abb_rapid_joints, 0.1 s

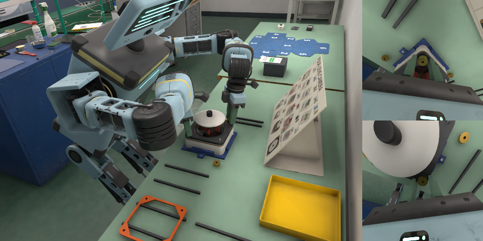R joints 132 26 -95 134 -90 81 -102, 340 -56 84, 9 8 -99, 50 -86 -2, 31. L joints 125 25 -89 100 99 -88 107, 476 60 85, -10 -8 -99, 52 -85 2, 31. Torso joints 336. Base. Camera 668 -869 700, -33 77 -55, 93 35 -7
T_ROB_R: MoveAbsJ [132.1,26.4,-94.6,134.5,-90.1,80.9,-101.8], vmax, fine, tool0;
T_ROB_R: g_MoveTo 30.7;
T_ROB_L: MoveAbsJ [124.6,25.1,-89.4,100.3,99.4,-88.3,106.8], vmax, fine, tool0;
T_ROB_L: g_MoveTo 30.6;
Set_torso [336.3];
Set_base [0.0,0.0,0.0];

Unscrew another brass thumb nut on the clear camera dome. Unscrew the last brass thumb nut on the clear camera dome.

T_ROB_R: MoveAbsJ [133.2,26.2,-95.3,134.2,-89.2,80.2,-72.8], vmax, fine, tool0;
T_ROB_L: MoveAbsJ [123.9,25.0,-88.3,100.4,98.9,-89.2,78.3], vmax, fine, tool0;
Set_torso [335.2];
